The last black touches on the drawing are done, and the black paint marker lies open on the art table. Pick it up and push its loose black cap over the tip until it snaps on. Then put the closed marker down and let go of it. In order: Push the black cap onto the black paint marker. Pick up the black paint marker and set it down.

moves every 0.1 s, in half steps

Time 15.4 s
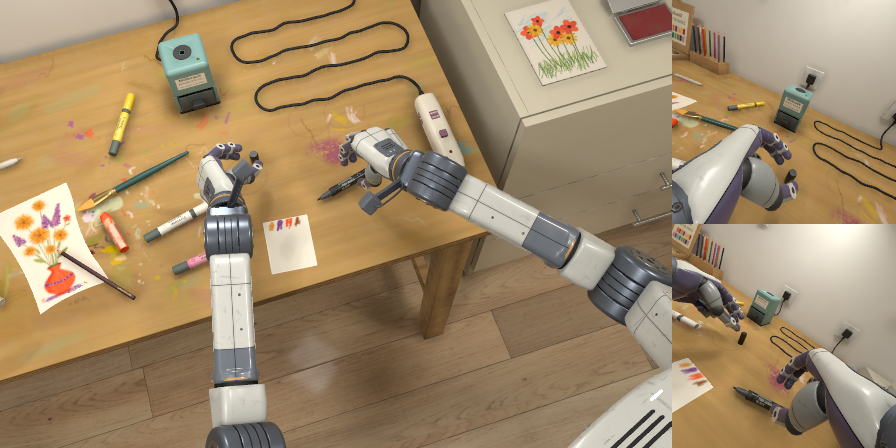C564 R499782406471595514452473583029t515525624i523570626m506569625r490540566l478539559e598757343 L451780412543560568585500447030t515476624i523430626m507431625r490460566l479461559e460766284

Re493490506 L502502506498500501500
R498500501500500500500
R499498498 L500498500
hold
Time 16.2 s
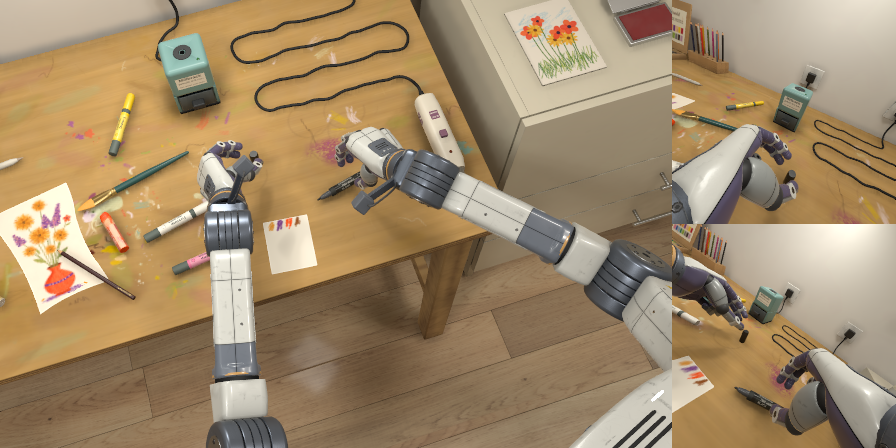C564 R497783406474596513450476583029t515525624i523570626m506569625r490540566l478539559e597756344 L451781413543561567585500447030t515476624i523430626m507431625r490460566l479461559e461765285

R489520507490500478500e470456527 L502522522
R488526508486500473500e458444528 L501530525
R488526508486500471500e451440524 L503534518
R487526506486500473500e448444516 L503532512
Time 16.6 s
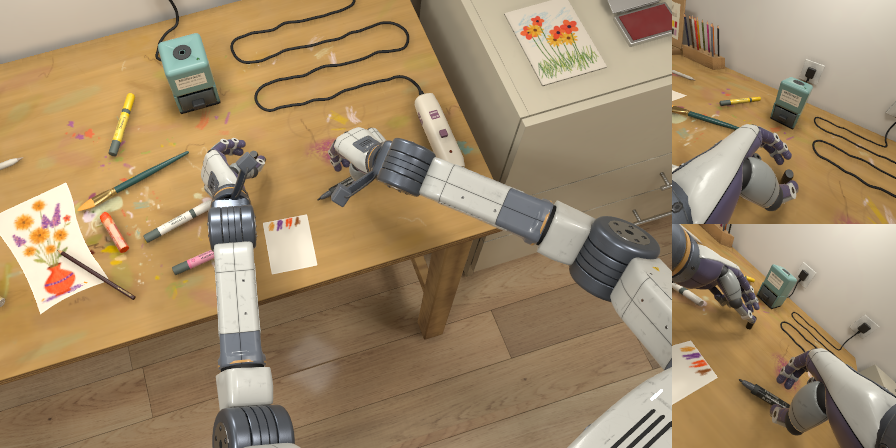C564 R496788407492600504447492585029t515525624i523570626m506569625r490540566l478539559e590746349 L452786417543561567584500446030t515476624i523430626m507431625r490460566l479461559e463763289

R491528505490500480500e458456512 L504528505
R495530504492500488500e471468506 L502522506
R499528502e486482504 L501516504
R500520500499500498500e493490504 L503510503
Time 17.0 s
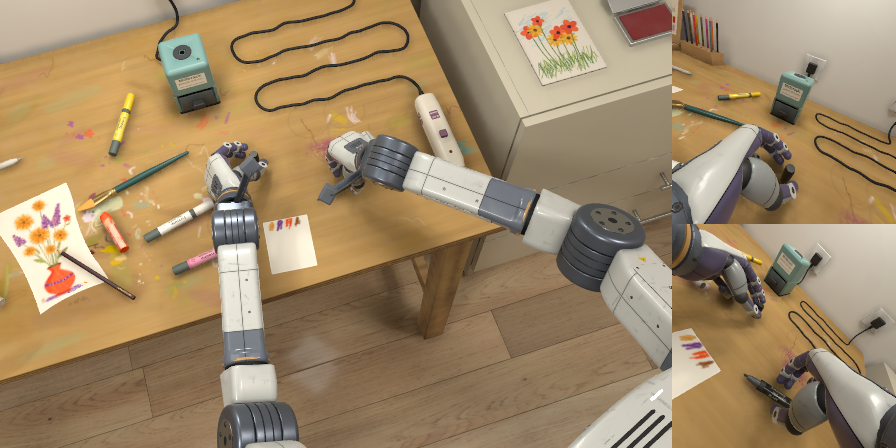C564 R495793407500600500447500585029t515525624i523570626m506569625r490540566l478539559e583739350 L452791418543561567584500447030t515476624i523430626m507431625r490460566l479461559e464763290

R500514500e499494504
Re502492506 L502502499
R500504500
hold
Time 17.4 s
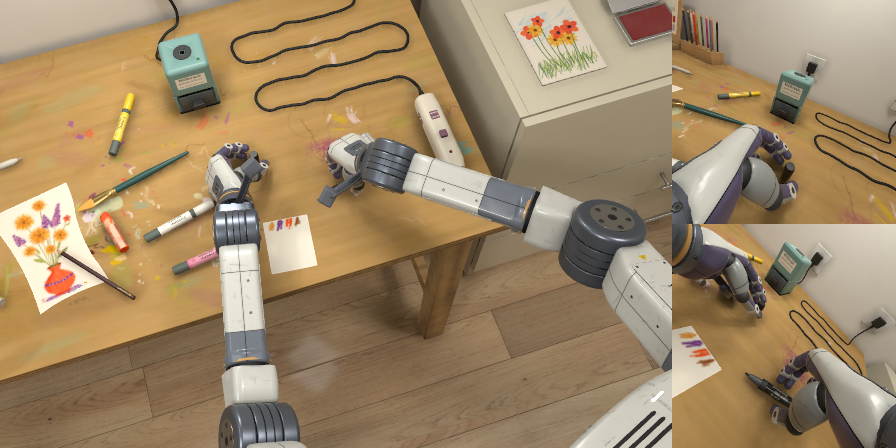C564 R495794408500600500447500585030t515524624i523569626m506569625r490540566l478539559e583738351 L452791418543561567585500447030t515476624i523430626m507431625r490460566l479461559e465764291

R500504500
Rt501500500
Ri501500499
Rt500505500i501494499m500496500 Lt500495500i500506500m500505500
Rt500504500i500495500
Rt500504500m500496500 Lt500495500i500506500m500505500
Rt500505500i500496500m500496500 Lt500496500i500506500m500505500
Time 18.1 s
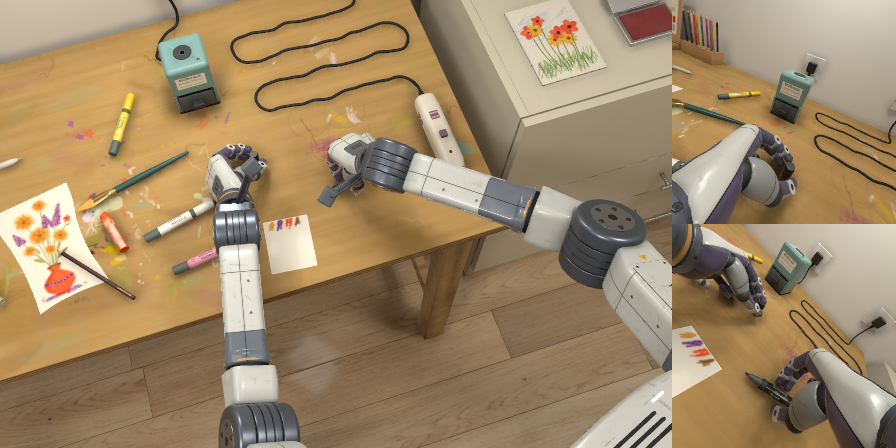C564 R495794407500600500447500585023t515526624i524565625m506565625r490540566l478539559e583738351 L452791418543561567585500447019t515470624i523437626m507436625r490460566l479461559e465764290

Ri500495500m500496500 Lt500496500i500506500m500505500
Rt500505500m500496500 Lt500496500i500506499m500505500
Rt500506499i500496500m500496500 Lt500496500i500507499m500505500
Rt500506499i500495500m500496500 L499502502t500501500i500501500m500505500
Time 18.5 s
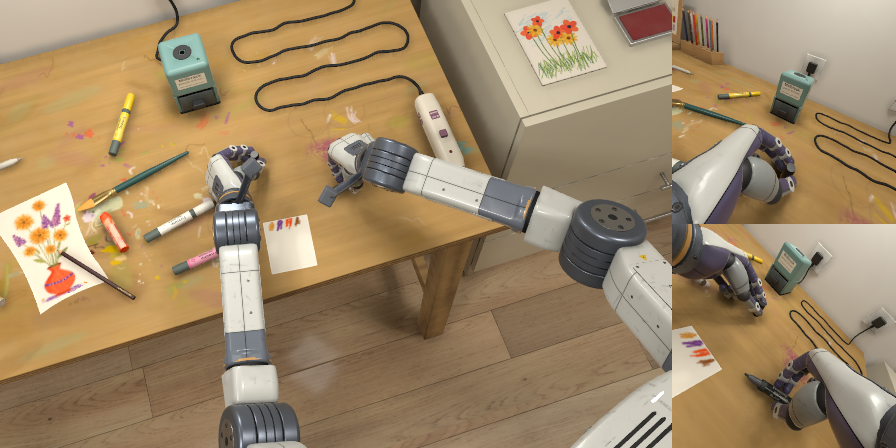C564 R495794407500600500447500585014t515530625i524559625m506560625r490540566l478539559e583738351 L452791418543561567585500447012t515469625i524443626m507441626r490460566l479461559e465764290

Rt500506500i500495500m500496500 Lt501490497i499504498m499503498r500500499l500500499
Rt500501500i500499500m501500500 Lt502480493i498508497m499506496r500500497l501500497
Rt501510497i499496498m500497498r500500499l501500499 Lt503472489i498512495m499509494
Rt502520493i498492496m500492496r500500497l501500497 Lt503475490i498513495r500500497l501499497
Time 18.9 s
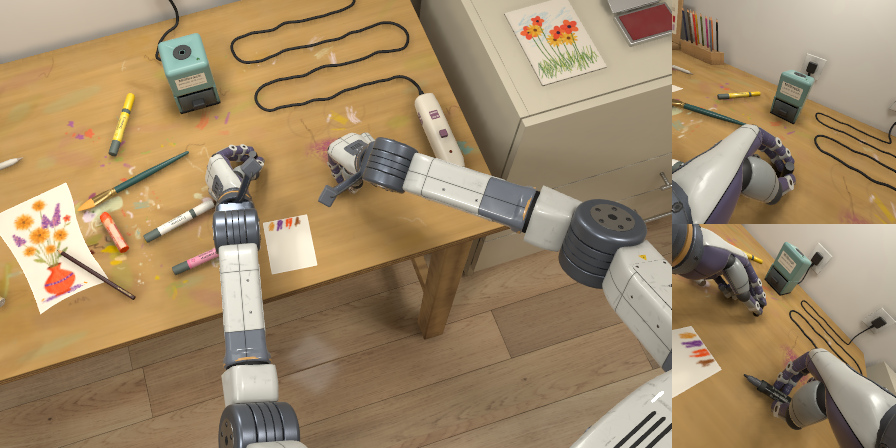C564 R495794407500600500447500585012t515531624i524558625m506558625r490540566l479539559e583738351 L452791418543561567585500447009t515465624i524442625m506442624r490460564l479461557e465764291

Rt503527489i497488495m499489494 Li497514495m500511495r500500497l501499497
Rt503525490r500500497l501500497
Ri498487496m499488495r500500497l501500497 L500500500r500500497l500500498
R500500500499502502500i498487495 L500498500498500501500
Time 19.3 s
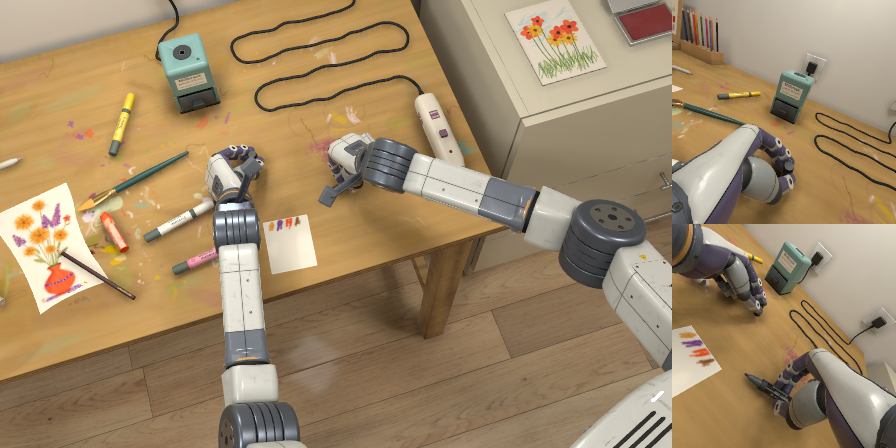C564 R495794408500600500447500585010t515533624i524557625m507558625r491540562l480539555e583738351 L452791418543561567585500447008t515465624i524443626m507442625r490460560l479460554e465764291

R499494498499506504500r500500497l500500498e506490507 L502492499496500499500i497514494r500499497l500500498
R499486496498512509500 L502484499493500498500
R499474496497518513500r499500497l500501498 L503472497490502494500
R498464494495526520500 L505462495485502492500r500499498l500499499
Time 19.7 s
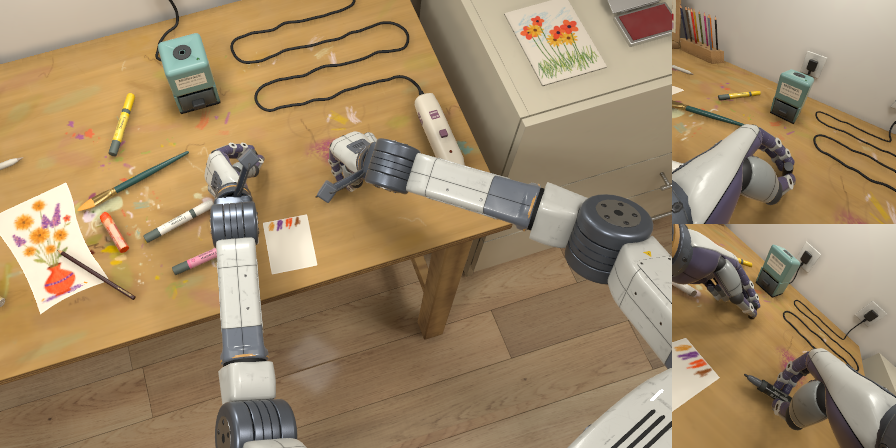C564 R495791407493600499455498589010t515533624i524557625m507558625r490540559l479540553e586737352 L453787418544563564584495446008t515465624i524443625m507442625r490459558l479460552e464763291

R497460490496530522500e522494511 L509456494483502490500
R494464487496532524500r500501498l500501499e522488513 L511458493482502488500
R494470487494532524500e518484512 L512460491482504488500r499499499l500499499
R491478482494532524500e513488509 L513462488482504488500
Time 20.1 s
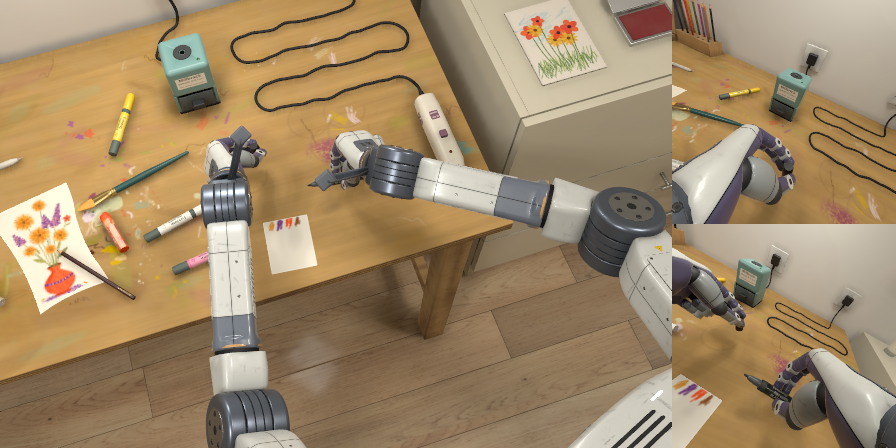C564 R493784404477597499476495597010t515533624i524557625m507558625r490541557l479541551e590735354 L455780416550567555582482446008t515465624i524443625m507442625r490458556l478459551e461759294

R491482482494532524500r500502499l500501499e510488508 L515466486481504491500
R490486478494532522500e505492505 L515468486481502491500
R490486480494532522500e501490504 L517466487481502491500
R490488478494532524500e501490504 L517468487480502489500
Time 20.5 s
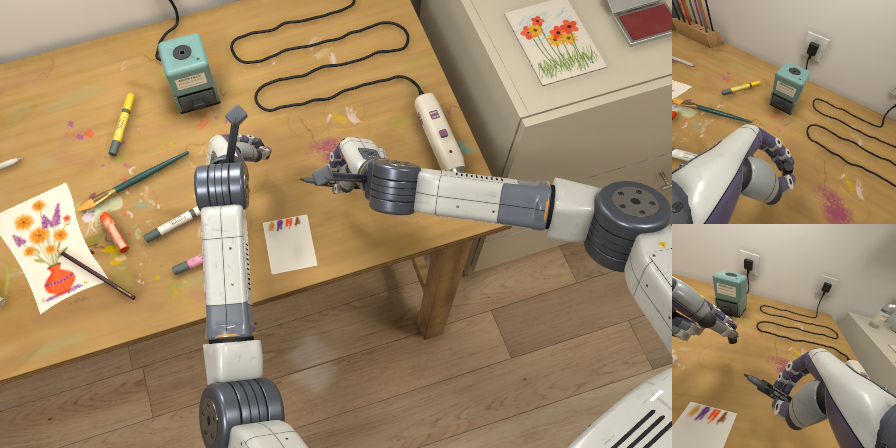C564 R491781401462592502498497600010t515533624i524557625m507558625r490543556l478542551e591733355 L458773413555570546580470448008t515465624i524443625m507442625r490458556l478458551e460755296

R492488479494532524500e499490504 L517470487482504488500
R490488480494532524500e497490503 L515468488482504488500
R490488480494532522500e490488503 L517470485483504490500
R488490478494532524500e490486503 L517468485481502491500
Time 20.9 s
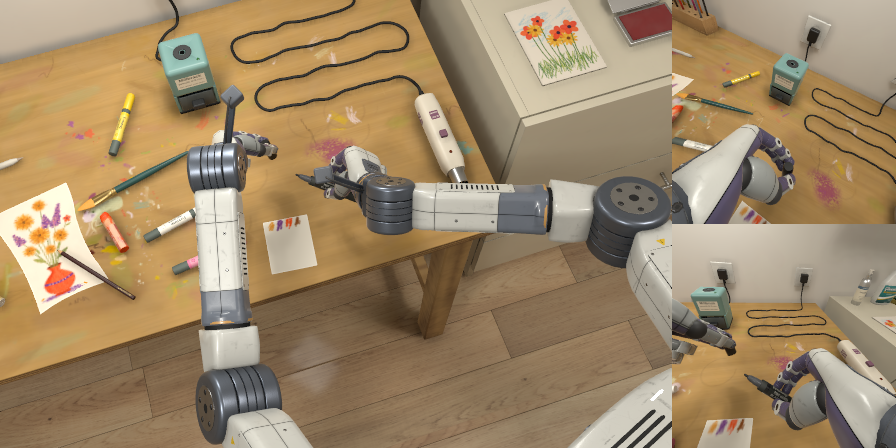C564 R488779397449585509520502598010t515533624i524557625m507558625r490543556l478542551e591731356 L462767409561570536577459451008t515465624i524443625m507442625r490458556l478458551e459750300

R490490480494532524500e488488501 L517470485481502491500
R490488478494532524500e484488500 L515468488480502489500
R490490478494532522500e481486499 L515470488482504488500
R487490476494532524500e479484499 L517468485482504488500
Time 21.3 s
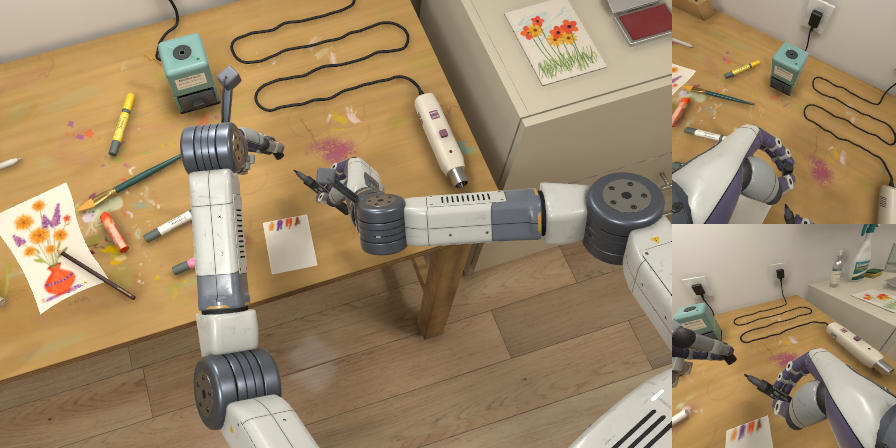C564 R486776393438577518540510591010t515533624i524557625m507558625r490543556l478542551e588729356 L465761406567569527572447455008t515465624i524443625m507442625r490458556l478458551e459745304

R488490478496532522500e477484498 L517470485483504490500
R488488478496530522500e477484498 L515470488483502490500
R491490482495526520500e479486498 L514476490483502492500
R491492484496522516500e478490496 L510478491486502494500
